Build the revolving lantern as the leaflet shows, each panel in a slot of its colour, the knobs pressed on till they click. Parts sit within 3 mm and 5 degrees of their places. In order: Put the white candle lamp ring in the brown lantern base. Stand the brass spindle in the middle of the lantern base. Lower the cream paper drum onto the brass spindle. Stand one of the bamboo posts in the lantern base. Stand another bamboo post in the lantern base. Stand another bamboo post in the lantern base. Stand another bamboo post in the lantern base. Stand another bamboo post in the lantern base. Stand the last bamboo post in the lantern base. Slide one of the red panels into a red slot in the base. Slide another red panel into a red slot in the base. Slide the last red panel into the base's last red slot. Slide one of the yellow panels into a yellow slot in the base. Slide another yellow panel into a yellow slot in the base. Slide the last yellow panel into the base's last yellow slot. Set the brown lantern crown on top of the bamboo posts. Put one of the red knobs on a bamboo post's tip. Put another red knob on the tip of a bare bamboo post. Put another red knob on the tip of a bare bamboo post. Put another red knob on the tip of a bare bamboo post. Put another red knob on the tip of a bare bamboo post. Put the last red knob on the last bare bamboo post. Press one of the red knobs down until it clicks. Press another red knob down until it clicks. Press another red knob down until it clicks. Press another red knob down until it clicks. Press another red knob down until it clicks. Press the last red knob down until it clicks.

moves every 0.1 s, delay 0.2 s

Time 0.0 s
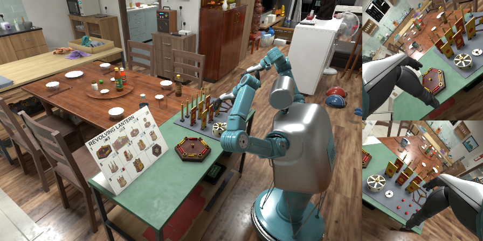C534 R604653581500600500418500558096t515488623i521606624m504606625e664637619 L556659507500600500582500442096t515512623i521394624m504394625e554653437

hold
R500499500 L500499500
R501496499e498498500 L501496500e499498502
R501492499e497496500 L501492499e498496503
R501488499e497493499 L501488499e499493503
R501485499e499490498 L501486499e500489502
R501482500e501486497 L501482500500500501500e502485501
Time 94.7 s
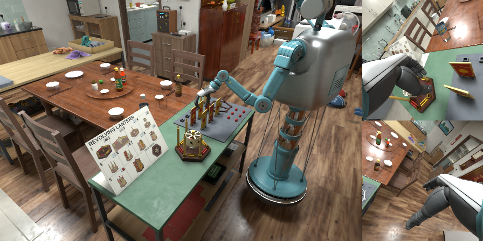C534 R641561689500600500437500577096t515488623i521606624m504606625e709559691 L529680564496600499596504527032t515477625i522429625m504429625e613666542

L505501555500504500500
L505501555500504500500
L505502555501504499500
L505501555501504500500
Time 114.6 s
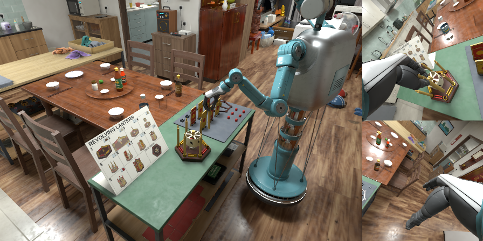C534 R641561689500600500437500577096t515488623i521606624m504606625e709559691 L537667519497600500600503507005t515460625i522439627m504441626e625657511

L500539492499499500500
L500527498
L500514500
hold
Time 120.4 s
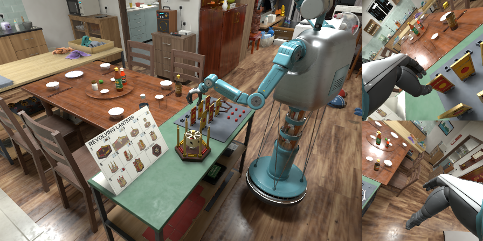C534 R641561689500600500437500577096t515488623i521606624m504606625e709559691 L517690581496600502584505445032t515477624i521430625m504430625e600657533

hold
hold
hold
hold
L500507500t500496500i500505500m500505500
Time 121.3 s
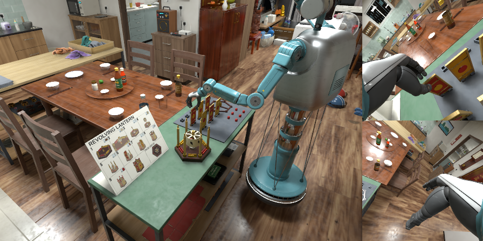C534 R641561689500600500437500577096t515488623i521606624m504606625e709559691 L517698582495600503583506445023t516473624i521435625m504435625e602659534

Lt500497500i500505500m500505500
Lt499497500i500505500m500505500
Lt499497500i500505500m500505500
Lt500496500i500506500m500505500
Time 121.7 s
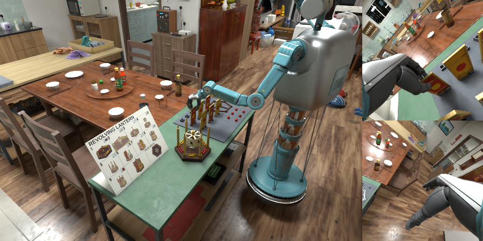C534 R641561689500600500437500577096t515488623i521606624m504606625e709559691 L517699583495600503583506445014t515470624i521441626m504441625e602659535

Lt500496500i500506500m500505500
Lt500496500i500506500m500505500
Lt500496500m500504500
Lt500499500m500501500
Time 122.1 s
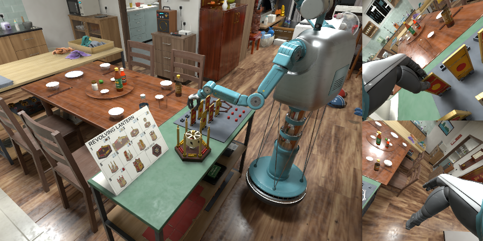C534 R641561689500600500437500577096t515488623i521606624m504606625e709559691 L517699583495600503583506445004t515466624i521447626m504447626e602659535

Lt501494498i500505498m500501499
Lt501488496i499509496m500503498
Lt502484494i499510495m500505497
hold
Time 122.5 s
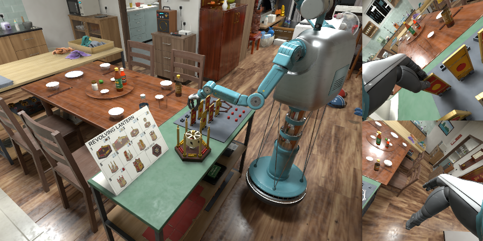C534 R641561689500600500437500577096t515488623i521606624m504606625e709559691 L517699582495600503583506445001t515465624i521449626m504448625e602659535

Lt502486495
Li499509497
hold
hold
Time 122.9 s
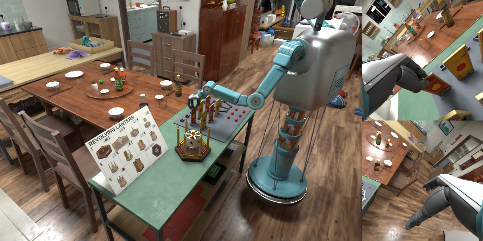C534 R641561689500600500437500577096t515488623i521606624m504606625e709559691 L517699582495600503583506445000t515464624i521449625m504448625e602659535

hold
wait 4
L499489499
L496477496500499500500
L485468487500495500500
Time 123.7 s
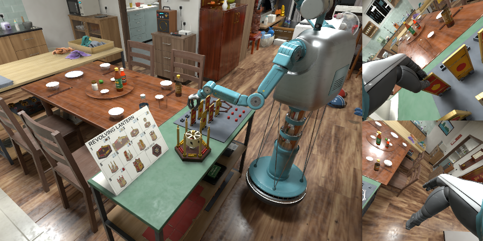C534 R641561689500600500437500577096t515488623i521606624m504606625e709559691 L517699582495600503583506445000t515464624i521449626m504448625e602659534

L474467477500490499500
L466468470500487500500
L463472467500485500500
L463473465500484500500
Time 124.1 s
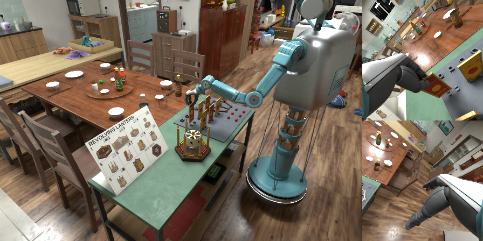C534 R641561689500600500437500577096t515488623i521606624m504606625e709559691 L509686575495600503588505453000t515464624i521449626m504448625e595654533

L465473462500484500500
L468473460500484500500
L471472458500483500500
L476472456499483501500
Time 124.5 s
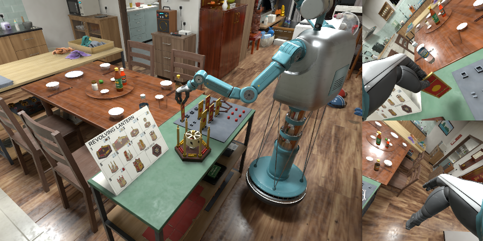C534 R641561689500600500437500577096t515488623i521606624m504606625e709559691 L493673557495600502597505478000t515464624i521449626m504448625e585645532

L480472455499483501500
L485472453499483500500
L489471451500483500500
L494472450500483500500
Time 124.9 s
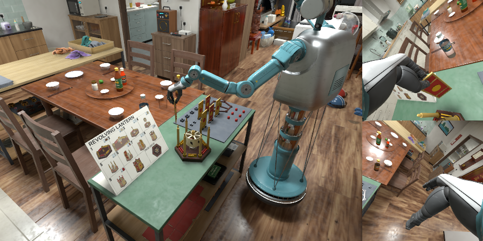C534 R641561689500600500437500577096t515488623i521606624m504606625e709559691 L485663540495600500600505500000t515464624i521449626m504448625e579635529

L498474450499483500500
L503482449499483500500
L507494450499484500500
L511518460499487500500
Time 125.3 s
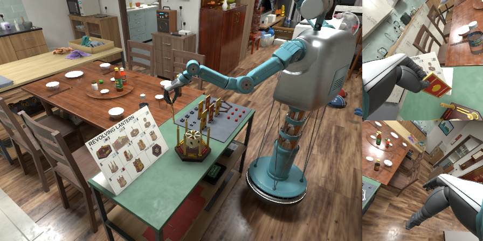C534 R641561689500600500437500577096t515488623i521606624m504606625e709559691 L483651519495600499597505525000t515464624i521449626m504448625e578628523

L512540473499490500500
L512553485500493500500
L510556493500496500500
L510556498499498500500
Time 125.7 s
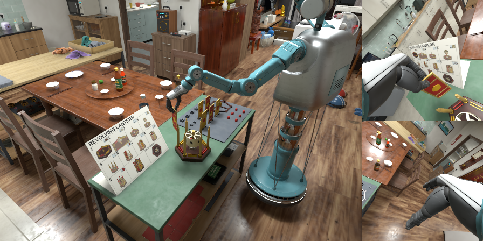C534 R641561689500600500437500577096t515488623i521606624m504606625e709559691 L488661504495600498591505542000t515464624i521449626m504448625e583635521

L509554500
L507543501
L505529502
L503514501
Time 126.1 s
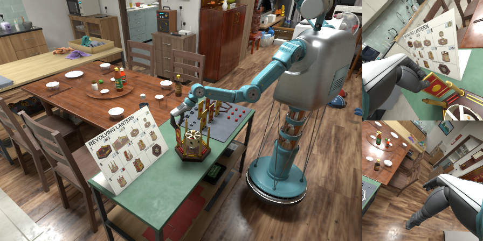C534 R641561689500600500437500577096t515488623i521606624m504606625e709559691 L492684503496600498590505544000t515464624i521449626m504448625e589643523

L501505501
hold
hold
hold
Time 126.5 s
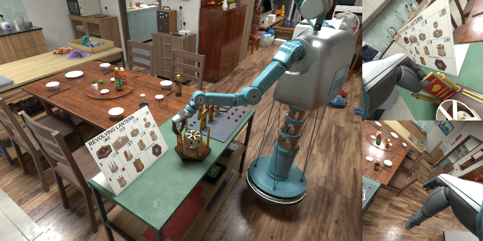C534 R641561689500600500437500577096t515488623i521606624m504606625e709559691 L493690503495600497590505544000t515464624i521449626m504448625e590645524

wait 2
L501500500500500502500
L502501501500501504500
L503502502500502504500
L504502502499502504500
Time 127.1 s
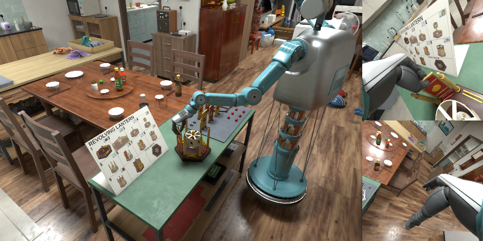C534 R641561689500600500437500577096t515488623i521606624m504606625e709559691 L493690503492600497590508543000t515464624i521449626m504448625e591646524

L506501502
L507501502
L506500502
L504500502
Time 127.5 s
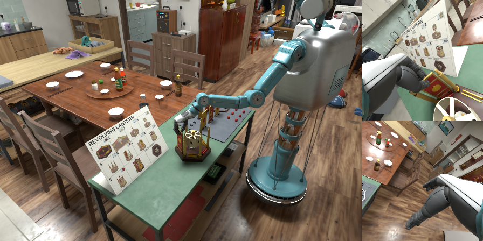C534 R641561689500600500437500577096t515488623i521606624m504606625e709559691 L496691504489599497590512542000t515464624i521449626m504448625e595650523

L502501501
L500502501
L500504500
L500506500
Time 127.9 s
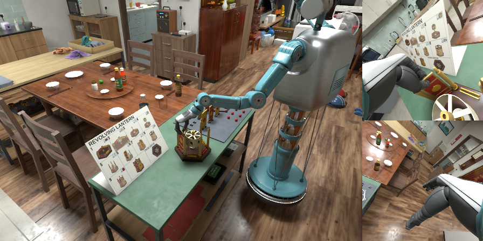C534 R641561689500600500437500577096t515488623i521606624m504606625e709559691 L497691505489599497590511542000t515464624i521449626m504448625e596650523

L500508500
L500508500
L500506500
hold
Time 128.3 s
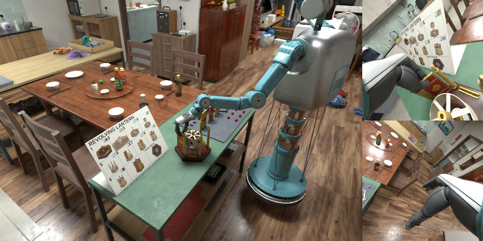C534 R641561689500600500437500577096t515488623i521606624m504606625e709559691 L497694505489599497590511542000t515464624i521449626m504448625e596651524

hold
Lt500505500i500496501m500496500
Lt500507500
L500500500t500508500m500496500
Li500496500
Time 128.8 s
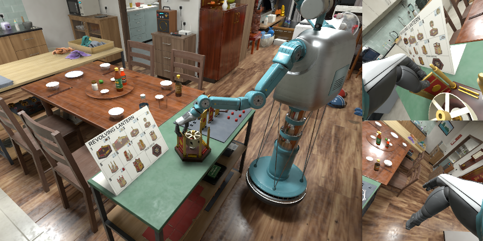C534 R641561689500600500437500577096t515488623i521606624m504606625e709559691 L497695505489599497590511542003t515465623i521447626m504447625e596651524

Lt500501501i500496501
Lt500499501
Li501496500
Li501496500
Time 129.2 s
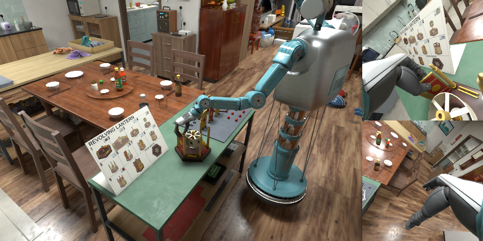C534 R641561689500600500437500577096t515488623i521606624m504606625e709559691 L497695505489599497590511542014t515471624i521442627m504444625e596651524

Lt500499500
Li500499500
hold
hold
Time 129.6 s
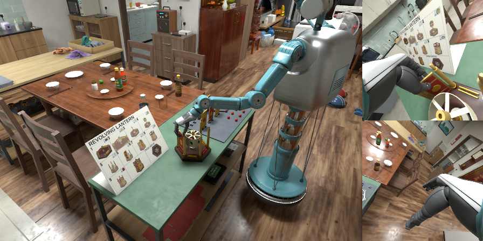C534 R641561689500600500437500577096t515488623i521606624m504606625e709559691 L497695505489599497590511542014t515470624i521438627m504444625e596651524

Lt500501500i500497498m500492500
Lt500504500i500494498m500489500
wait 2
Li500499500
hold
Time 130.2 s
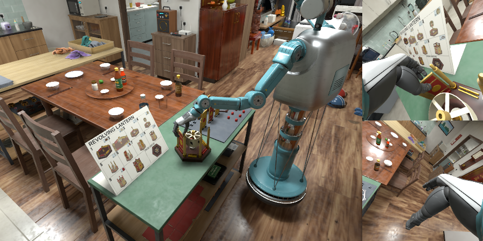C534 R641561689500600500437500577096t515488623i521606624m504606625e709559691 L497695505489599497590511542026t515473624i521433625m504433625e596651524

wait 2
L500493500
L500481500
L503470506500502500500
L510465517500506500500
L519471529500510499500
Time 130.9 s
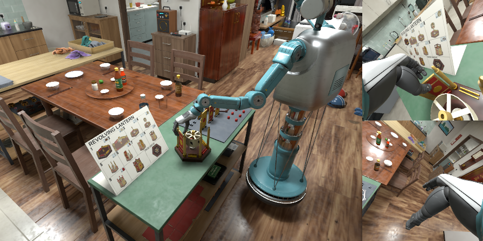C534 R641561689500600500437500577096t515488623i521606624m504606625e709559691 L497689505489599497590512542026t515474624i521433625m504433625e597650523

L525482538500513498500
L528493544500515498500
L529500546500516499500
L529505546500516499500
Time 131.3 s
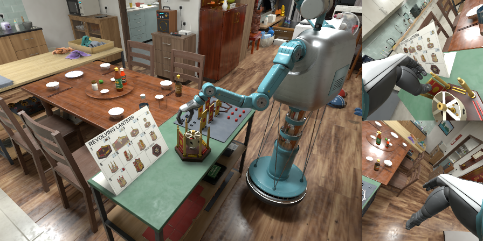C534 R641561689500600500437500577096t515488623i521606624m504606625e709559691 L505679518489599498596511527026t515474624i521433625m504433625e604655522

L529506546500516498500
L529507546500516498500
L529508546500516498500
L529508546500516499500
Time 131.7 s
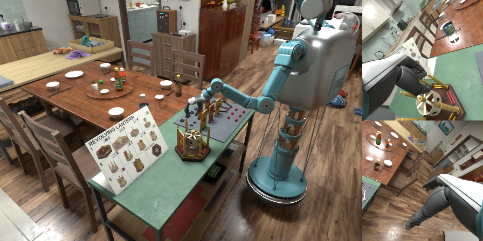C534 R641561689500600500437500577096t515488623i521606624m504606625e709559691 L516680538490600499599510504026t515474624i521433625m504433625e612660524

L529507546500516499500
L529507546501516498500
L528507546501516498500
L528508545500516499500
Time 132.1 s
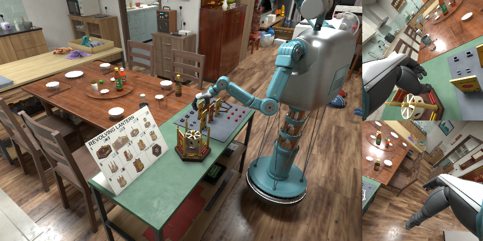C534 R641561689500600500437500577096t515488623i521606624m504606625e709559691 L528683558492600501598508481026t515474624i521433625m504433625e618663526

L528508545500516499500
L528510544500515498500
L527512543500515499500
L522514536500512499500
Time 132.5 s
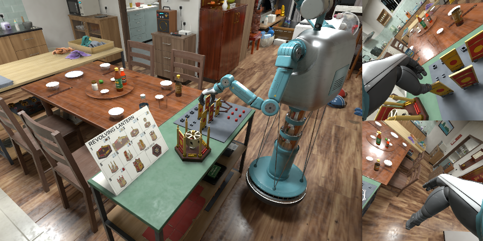C534 R641561689500600500437500577096t515488623i521606624m504606625e709559691 L542687580494600502590506457026t515474624i521433625m504433625e621665529

L514514524501508499500
L507511512501505499500
L503506504
L501501501500500500500
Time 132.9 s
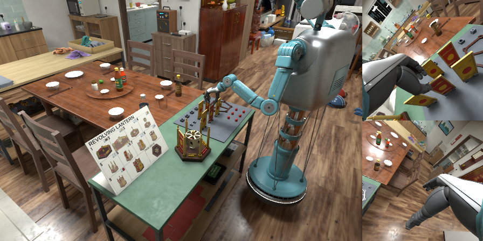C534 R641561689500600500437500577096t515488623i521606624m504606625e709559691 L548692591495600503584505445026t515474624i521433625m504433625e623666531

L500500500
hold
hold
L500507500t500497500i500502500m501502500
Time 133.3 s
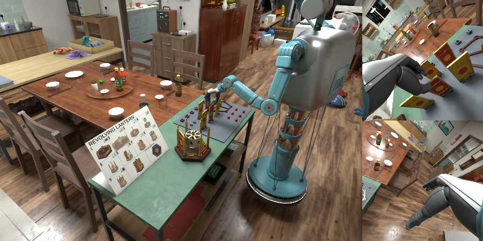C534 R641561689500600500437500577096t515488623i521606624m504606625e709559691 L548693592496600503583505445026t515474624i521433625m504433625e623666531

L500514501t500495500i500505500m501504500
L500516501t500495500
L500513500t500495500i500505500m500504500
L500508500t500496500i500505500m500504500
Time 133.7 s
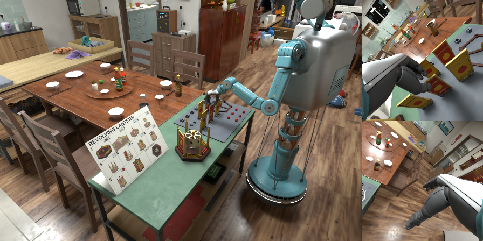C534 R641561689500600500437500577096t515488623i521606624m504606625e709559691 L548697592496600503583505445018t515469624i521437625m505436625e624667532

Lt500496500i500505500m500504500
Lt500496500i500505500m500504500
Lt500495500i500505500m500504500
Lt500495500i500505500m500504500
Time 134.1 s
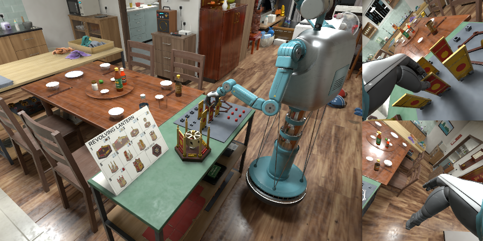C534 R641561689500600500437500577096t515488623i521606624m504606625e709559691 L548699592496600503583505445007t516464625i521443626m504441625e625667532

Lt500495500i500506500m500504500
Lt500500499i500501499m500504500
Lt500498499i499502499m499500500
Lt500491497i499506498m500500499
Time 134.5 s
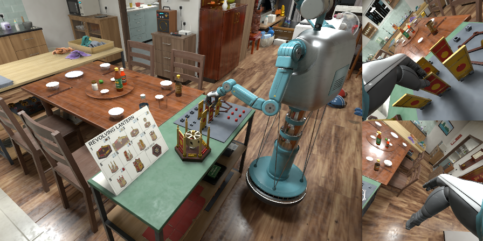C534 R641561689500600500437500577096t515488623i521606624m504606625e709559691 L548699592496600503583506445002t515463625i522446626m504445625e625667532

Lt501484496i499510497m500502499
Lt502481494i499513495m500505498
Lt502483494
hold
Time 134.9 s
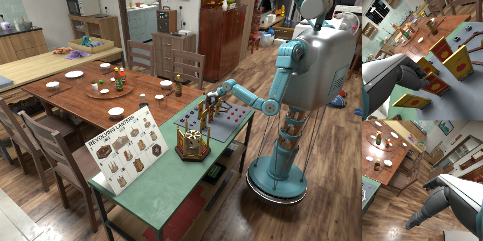C534 R641561689500600500437500577096t515488623i521606624m504606625e709559691 L548699592496600503583505445000t515460625i521446626m504445625e625667532

Li499509497
Lt503484494
hold
Li499510496m501505497
Lt502484494
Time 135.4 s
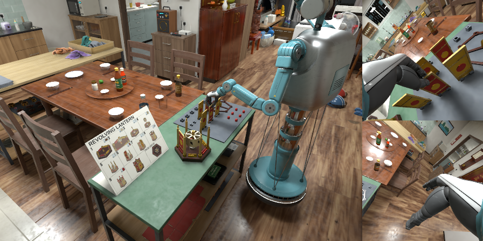C534 R641561689500600500437500577096t515488623i521606624m504606625e709559691 L548699592496600503583505445000t516460625i521445626m504445625e625667532

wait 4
L500489499500499500500
L500478497500497500500
L500477490500492500500
L501482482500486500500
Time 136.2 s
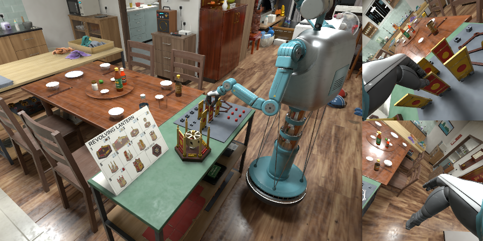C534 R641561689500600500437500577096t515488623i521606624m504606625e709559691 L548695591495600503584506446000t516460625i521445626m504445625e624667532

L502488477500483500500
L502492477499482500500
L501494477499481500500
L501495477500481499500e508501498
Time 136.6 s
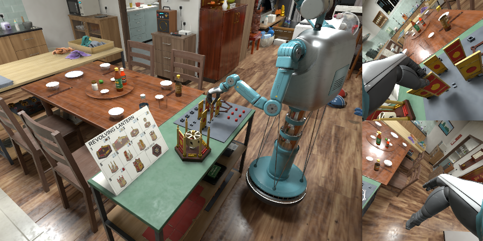C534 R641561689500600500437500577096t515488623i521606624m504606625e709559691 L549689581495600502595506470000t516460625i521445626m504445625e629668533

L501496477500481500500e503499492
L500496477499481500500e503500496
L498496478500481500500e503501504
L497496480500482500500e500500502
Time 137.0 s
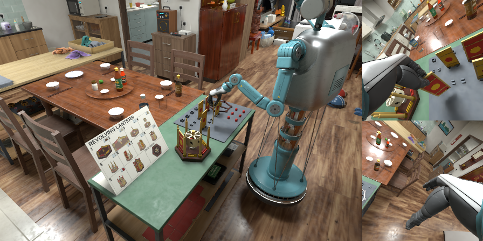C534 R641561689500600500437500577096t515488623i521606624m504606625e709559691 L549687571495600500600505498000t516460625i521445626m504445625e631668532

L497496480499482500500e495499497
L495496480499482500500e493499501
L493496482500481500500e494501508
L492496483500481500500
